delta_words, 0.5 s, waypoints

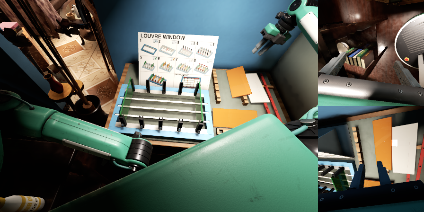R 494 469 650, -32 95 2, 95 32 -2, 28. L -160 621 124, -48 87 -3, 82 44 -36, 110. Base. Head -24 55. Camera 712, 0 83 56, 100 0 0

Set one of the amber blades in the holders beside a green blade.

R right 39 down 105 near 12 cw 3 tipleft 16 L away 1 tipaway 0 B500500500 E500500
